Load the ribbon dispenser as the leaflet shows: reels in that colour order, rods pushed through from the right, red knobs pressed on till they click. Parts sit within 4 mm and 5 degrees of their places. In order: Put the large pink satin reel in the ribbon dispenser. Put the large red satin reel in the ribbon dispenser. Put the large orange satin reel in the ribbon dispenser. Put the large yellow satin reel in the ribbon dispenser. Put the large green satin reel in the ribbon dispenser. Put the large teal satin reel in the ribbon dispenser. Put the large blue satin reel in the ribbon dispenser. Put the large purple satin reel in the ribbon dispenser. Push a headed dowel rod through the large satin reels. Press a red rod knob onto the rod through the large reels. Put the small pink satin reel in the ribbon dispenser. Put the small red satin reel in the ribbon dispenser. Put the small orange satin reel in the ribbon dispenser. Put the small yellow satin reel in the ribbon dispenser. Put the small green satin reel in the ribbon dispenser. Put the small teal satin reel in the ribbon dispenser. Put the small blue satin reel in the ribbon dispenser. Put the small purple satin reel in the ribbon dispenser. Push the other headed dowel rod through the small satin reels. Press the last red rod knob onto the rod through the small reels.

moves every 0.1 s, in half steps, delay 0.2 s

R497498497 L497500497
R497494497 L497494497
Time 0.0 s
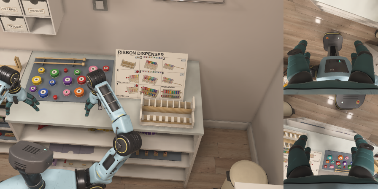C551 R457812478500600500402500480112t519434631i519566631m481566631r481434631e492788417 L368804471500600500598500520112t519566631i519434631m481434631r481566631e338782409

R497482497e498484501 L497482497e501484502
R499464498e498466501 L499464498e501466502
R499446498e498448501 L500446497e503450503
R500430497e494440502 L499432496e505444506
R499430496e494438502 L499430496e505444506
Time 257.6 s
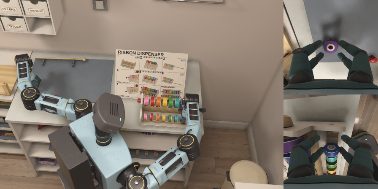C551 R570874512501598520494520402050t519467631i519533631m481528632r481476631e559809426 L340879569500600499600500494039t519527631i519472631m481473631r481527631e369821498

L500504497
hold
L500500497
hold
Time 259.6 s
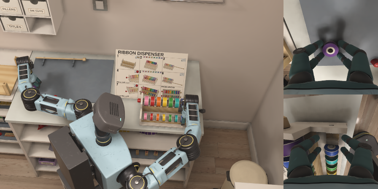C551 R570876513501598521494521402057t519463631i519536631m481537631r481463631e558810426 L340883569500600500600500494029t519522631i519477631m481477631r481523631e369822498

Lt500494497i500508497m500509496r500491497
Lt500489495i500517493m500518492r500483493
Lt500485493i500523490m500524489r500477490
Lt499486494
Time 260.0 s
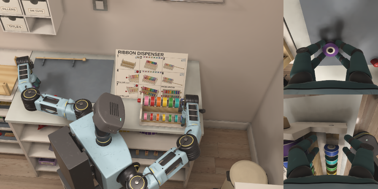C551 R570876513501598521494521402066t519459631i519541631m481541631r481459631e558810426 L340883568500600500600500494021t519518631i519480631m481480631r481520631e369822498

R501492494 L500492497t499487495i500520492
R499478493 L500480497m500522491
R494458492503502503500 L507464496502502499500
R481438492502506509500e500464490 L522448492499504496500
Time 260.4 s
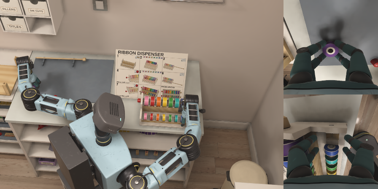C551 R570876513501598521494521402066t519459631i519541631m481541631r481459631e558810426 L340882569500600500600500494018t520516630i519482630m481481631r481519631e369822498

R456426500501510517500 L550442485498506491500e495486481
R425428512502516527500 L583446479494508487500e496490473
R395436523502520534500 L611456474493512482500e493500467
R376446531503522539500 L631464471492514478500
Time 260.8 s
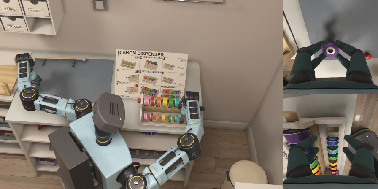C551 R566867512497598522490521403066t519459631i519541631m481541631r481459631e559805425 L344875568502600499600498492018t520516630i519482630m481481631r481519630e369819496

R366450535503524542500 L640468469491514476500
R360454537504524543500 L646470466491514476500
R358454538504524543500 L647470465490516475500
R355454538503524544500 L649470464490516475500
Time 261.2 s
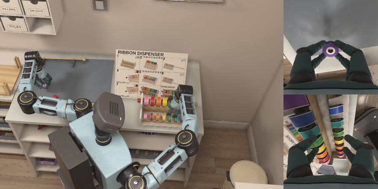C551 R547858518481595524474519405066t519459631i519541631m481541631r481459631e556802427 L364869564512599495598488486018t520516630i519482630m481481631r481518630e367819491

R355454538503524544500 L649470464491516474500e500516500
R355456538504526546500 L649470464491516474500e501516507
R357456537504526543500 L647472465491516474500e503520516
R364458536506524542500 L648470467490516475500e503516523
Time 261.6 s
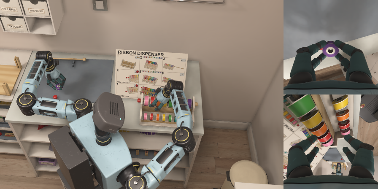C551 R525851524463588529458512410066t519459631i519541631m481541631r481459631e553802431 L387865559523597490595475478018t520516630i519482630m481481631r481518630e367819488

R379462532505520537500 L648470467490514475500e505516532
R404470524504516530500 L650470465490516475500
R435480515502512522500 L650470465491514474500
R464488506 L650470465491516474500
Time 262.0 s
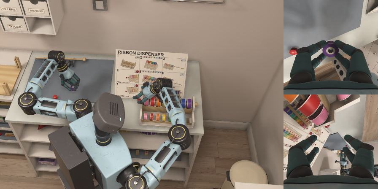C551 R504845530450579536446504416066t519459631i519541631m481541631r481459631e549803435 L410861554533593483589463472018t520516630i519482630m481481631r481518630e368822491

L649470464491516474500
L649472464491516474500e521512563
L650472465491514474500
L650470465491514474500
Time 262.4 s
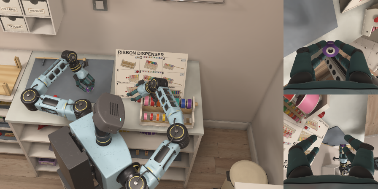C551 R498843532446575539442500419066t519459631i519541631m481541631r481459631e547803436 L434856549543587476581451467018t520516630i519482630m481481631r481518630e369823498

L650470465490514475500
L650470465490516475500
L649472464491514474500t498489496i501520492m501522491r501478491
L649472464491514474500
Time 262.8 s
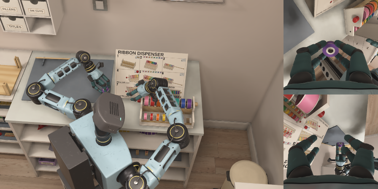C551 R498843532446575539442500419066t519459631i519541631m481541631r481459631e547803436 L457852544551580468571440464018t520516630i519482630m481481631r481518630e373824509

L643472463493512475500i501520492m501522491r501478491
L633476461492512478500t499488496i501520492m501522491r501478491
L618482458495508484500i501520492m501522491r501478491
L597488454i501520492m501522491r501478491
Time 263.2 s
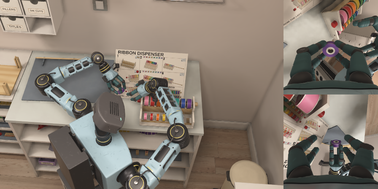C551 R498843532446575539442500419066t519459631i519541631m481541631r481459631e547803436 L480848539557572460560430461018t519516630i519482630m481481631r481518631e381822523

L575492457499502493500i501520492m501522491r501478491
L553494464i501520492m501522491r501478491
L534496475499500496500i501520492m501522491r501478491
L519498485i501520492m501522491r501478491
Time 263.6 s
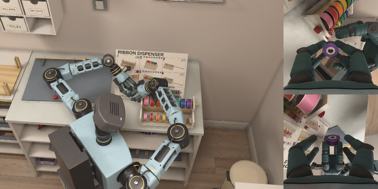C551 R498843532446575539442500419066t519459631i519541631m481541631r481459631e547803436 L495846533559568457555427461018t519516630i519482630m481481631r481519631e390820532

Li501520492m501522491r501478491
Li501520492m501522491r501478491
L502498496i501520492m501522491r501478491
Li501520492m501522491r501478491
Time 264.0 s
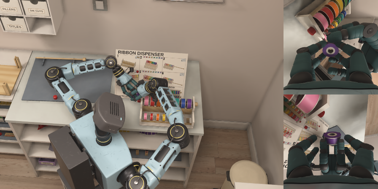C551 R498843532446575539442500419066t519459631i519541631m481541631r481459631e547803436 L498846531560567457554426461018t519516630i519482630m481481631r481519631e392820534

Li501520492m501522491r501478491
Li501520492m501522491r501478491
Li501520492m501522491r501478491
Rt500514500i500486500 Li501520492m501522491r501478491
Li501520492m501522491r501478491
Ri500487500 Li502520492m501522491r501478491
Ri500490500 Li502520492m502522491r502478491
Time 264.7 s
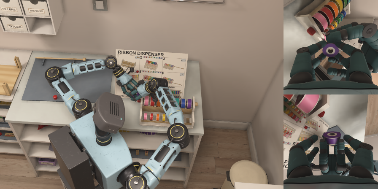C551 R498843532446574539442500419062t519461631i519539631m481541631r481459631e547803436 L498846531560567457554426461018t519516630i519482630m481481631r481519631e392820534

Ri500488499 Li502520492m502523490r502478490
Ri500487498 Li502520492m502523490r502478490
Ri500488498 Li502520491m502523490r502478490
Li502520491m502523490r502478490
Li502520491m502523490r502478490
Li502520491m502523490r502478490
Li502520491m502523490r502478490
Li502520491m502523490r502478490
Li502520491m502523490r502478490
Li502520491m502523490r502478490
Li502520492m502523490r502478490
L500498497i502520492m502523490r502478490
Li502520492m502523490r502478490
Li502520491m502522490r502478490
Rt500502500 Li502520491m502522490r502478490
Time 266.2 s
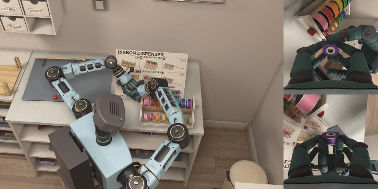C551 R497843531446575539442500419039t519472631i519527632m481541631r481459631e547803436 L499846531560567457554426461018t519516630i519482630m481481631r481518630e392820534

Rt500503500 Lt499490497i502518493m502520492r502480492
Rt500504500 Lt499495499i501508497m501509497r501491497
Lt500501500i500499500m500499500r500501500
Rt499504500 Lt500502500i500497500m500497500r500502500
Rt499504500 Lt500504500i500496500m500496500r500504500
Lt499514500i500487500m500487500r500513500
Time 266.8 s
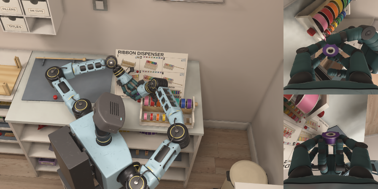C551 R498843532446575539442500419038t519473631i519527632m481541631r481459631e547803436 L499846531560567457554426461020t519517631i519481630m481480631r481519631e393820534

Rt500504499 Lt499518500i500484500m500484500r500515500
Lt499513500m500490500r500511500
Lt500505500i500495500m500496500r500504500
Lt500499500i500500501
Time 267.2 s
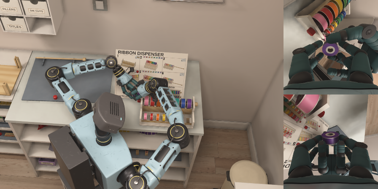C551 R498843532446574539442500419037t518472632i519526632m481541631r481459631e547803436 L499846531560567457554426461043t519530631i519470631m481470631r481529631e393820534

Li500502500m500501500
hold
Li500501500
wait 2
L494494499
L485486504
R506498495502498499500 L473474514500498500500
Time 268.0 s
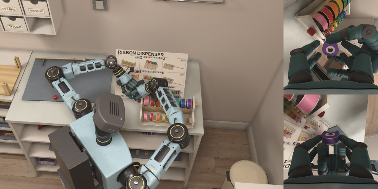C551 R498843532446574539442500419038t518472632i519526632m481541631r481459631e547803436 L499846531560567457554426461051t519534631i519466631m481466631r481533631e393820534

R516500492501498494500 L456464525501496502500
R541504484500492487500 L442466537500488503500
R571510476499488477500 L429476545498478504500
R602516466498482468500 L420494550498468507500
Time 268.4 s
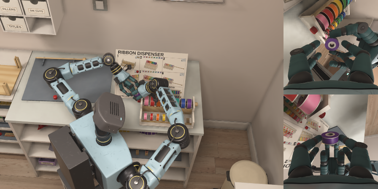C551 R499843531446575539442501418038t518472632i519526632m481541631r481459631e548803436 L495843533561567457555426462051t519534631i519466631m481466631r481533631e390820532

R622520460497478461500 L412508554496458508500
R637522456496474457500 L409518553496454511500e443512427
R643522453496474454500 L408522555496450511500e452512428
R644522452496472454500 L407524557496450511500
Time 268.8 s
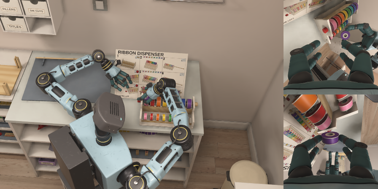C551 R515846527456583533451509413037t518472632i519526632m481541631r481459631e551802433 L482841542565568468563427473051t519534631i519466631m481466631r481533631e383821524

R646524451495472453500 L407524557494450512500
R647524452495474453500 L407524557494450512500
R647524452495474453500 L407524557494448512500
R643526453496474454500 L409524556496448511500
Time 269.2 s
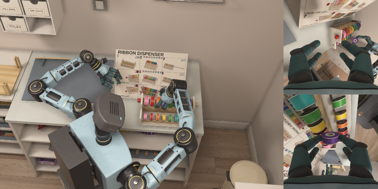C551 R534849521470591527466517408037t518472632i519526632m481541631r481459631e554800429 L469844551568571482571430491051t519534631i519466631m481466631r481533631e375822512

R635530454496474454500 L409524556496450511500e480496450
R613542462497478461500e515508480 L409524556496450511500
R587556473497484471500 L409524556496450511500e486492460
R555568486498490481500 L409524556496448511500e489488465
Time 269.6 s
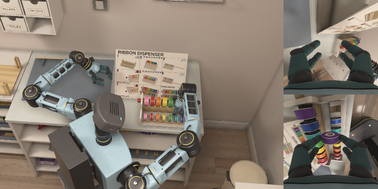C551 R557854514489597523484521404037t518472632i519526632m481541631r481459631e557800424 L455848560567574498574434513051t519534631i519466631m481466631r481533631e371821503

R530574496 L409524556496448511500e492488471
R513562503 L407524557496448511500e495486478
R504548505 L409524559496450511500
R500530503 L409524556496450511500
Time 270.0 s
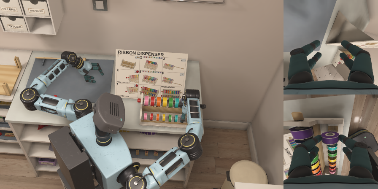C551 R569865511500598521494521402037t518472632i519526632m481541631r481459631e559803423 L439853571560578515570439538051t519534631i519466631m481466631r481533631e369820497

L410524558496450511500
L410524558496448511500
L410524558496448511500e502480506
R500500497 L410524558496448511500e503484510
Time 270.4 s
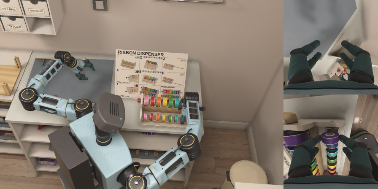C551 R569870512501598521494521402037t518472632i519526632m481541631r481459631e559806425 L425857581550582528560444557051t519534631i519466631m481466631r481533631e368817494

L410524558496448511500
L410524558497448513500
L412524559497448513500
L412524559497448513500
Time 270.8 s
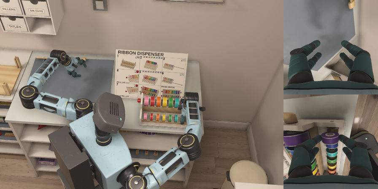C551 R569870512501598521494521402037t518472632i519526632m481541631r481459631e559806425 L410861590536585537545449573051t519534631i519466631m481466631r481533631e369815496

L412524559496448511500
L413524558496450511500e517490546
L414524560496450511500e519494549
L422522563496454511500e524500558
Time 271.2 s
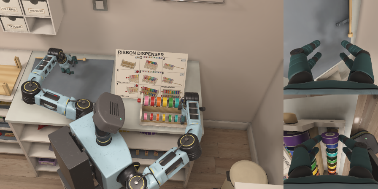C551 R569870512501598521494521402037t518472632i519526632m481541631r481459631e559806425 L396865600520588543526453584051t519534631i519466631m481466631r481533631e370811500

L433520567498458510500
L453518572499470508500
L472514580499480506500
L490510583
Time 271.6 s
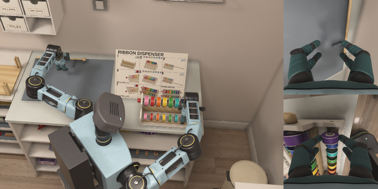C551 R569870512501598521494521402037t518472632i519526632m481541631r481459631e559806425 L384869610506590544507456590051t519534631i519466631m481466631r481533631e374811509

L500508582
L504506569
L506504552
L507502533
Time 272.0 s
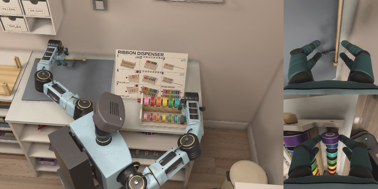C551 R569870512501598521494521402037t518472632i519526632m481541631r481459631e559806425 L381871623502590543502457590051t519534631i519466631m481466631r481533631e381813521

hold
hold
hold
hold
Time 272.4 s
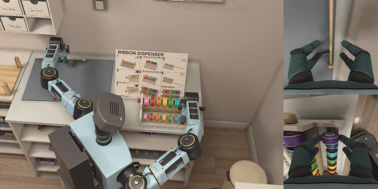C551 R569870512501598521494521402037t518472632i519526632m481541631r481459631e559806424 L382872629501590543502457590051t519534631i519466631m481466631r481533631e386816528

hold
R501504494 L498506501t500495500i500505500m500505500r500495500
R502512493 L495514507
R502524496 L493524511t500495500i500505500m500505500r500495500
R502532499 L493530513t500495500i500505500m500505500r500495500
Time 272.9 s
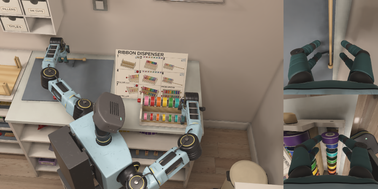C551 R569870512501598521494521402037t518472632i519526632m481541631r481459631e559806424 L382872629501590544502456590047t519531631i519468631m481468631r481531631e387816528

R501532502 L494534515t500495500i500505500m500505500r500495500
R500526503 L496534514t500495500i500505500m500505500r500495500
R500516500 L497532513t500495500i500505500m500505500r500495500
L499528511t500495500i500505500m500505500r500495500
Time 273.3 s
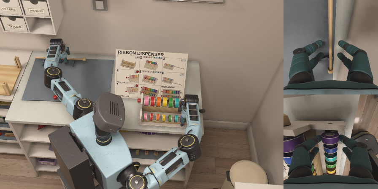C551 R569875512501598521494521402037t518472632i519526632m481541631r481459631e559808425 L381877632501590543502457590035t519525631i519474631m481474631r481526631e390818532

L499520508t500495500i500505500m500505500r500495500
L499512506t500495500i500505500m500505500r500495500
L501508502t500495500i500505500m500504500r500496500
Rt501501499 L501508502t500495500i500504500m500504500r500496500
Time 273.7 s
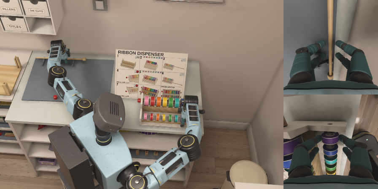C551 R570876512501598521494521402037t518472632i519526632m481541631r481459631e559809425 L380881634501590544502456590023t519519631i519480631m481480631r481520631e394820535

Rt501502499 Lt500495500i500504500m500504500r500496500
Rt501503498 Lt500495500i500503501m500503501r500496500
R499498498t501506498 Lt500495500i500503501m500503501r500496500
Rt500509498 Lt500495500i500498501m500502501r500496500
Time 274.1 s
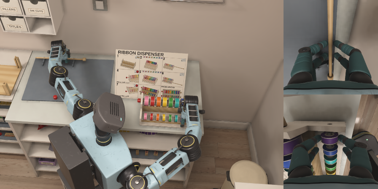C551 R570876512501598521494521402038t519470631i519524632m481541631r481459631e559809425 L380882634501590544502456590010t519513631i519487630m481486630r481516631e396820536

Rt500511498 Lt500495500m500498501r500496500
Rt499512499 Lt500500499r500496500
Lt500501499r500496500
Lr500495500
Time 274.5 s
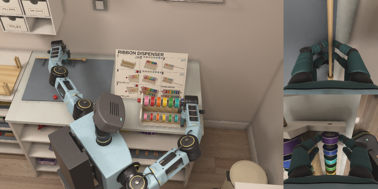C551 R569876512501598521494521402037t519473630i519526632m481541631r481459631e559809425 L380882634501590544502456590005t519509632i519488630m481488631r481511631e396820536

Rt501490499i500512500 Lt500497500i500502500m500502500r500497499
Rt501485498i500513500 Lt500492497i500510496m500511496r500489495
Rt501483498i500513500 Lt500487494i500518492m500518491r500482490
Rt500494499i500505499 Lt500488493i500519490m500519490r500482489
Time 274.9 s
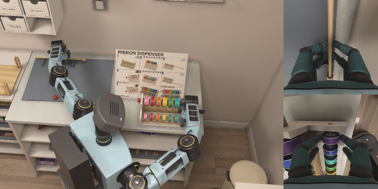C551 R569876512501598521494521402044t519470631i519530632m481541631r481459631e559809425 L380883634501590544502456590004t519509631i519488630m481489630r481508631e396820536

Rt499503501i500498499 L499496496t500489495i500516492m500517491r500483490
Rt499507501i500496499 Lr500484491
Rt499505501 Lt500501503i500498503m500499503r500501503
Rt500503501i500498500 Li500499503
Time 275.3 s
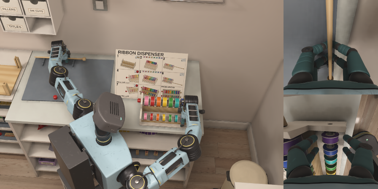C551 R569876512501598521494521402059t519462630i519537631m481541631r481459631e559809425 L380883635501590544502456590000t519504629i519494628m481494628r481503628e396820536

Li500500502m500501502
Ri500499500 Lt500499500i500504500m500504500
Lt500494497i500507497m500507497r500492496
Lt500488494i500515492m500515492r500483491
